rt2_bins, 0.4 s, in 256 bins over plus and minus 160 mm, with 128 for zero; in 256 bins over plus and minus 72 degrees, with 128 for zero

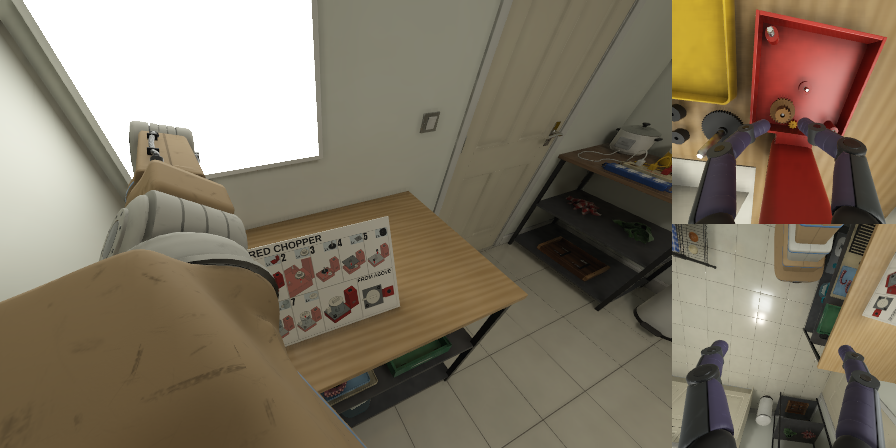R 410 -138 559, 0 0 -100, 0 100 0, 126, tips 0 -74 146, 0 74 147. L -31 675 64, 1 0 -100, 2 100 0, 32, tips 0 24 146, 0 -24 147. Base. Head 57 40. Camera 59 76 721, 41 64 -65, 84 -54 0

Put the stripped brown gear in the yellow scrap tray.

0 128 128 128 128 128 128 0 128 128 128 128 128 128 127 128 107 128 128 128 191 128 128 128 128 128 128 128 128 128 128 128
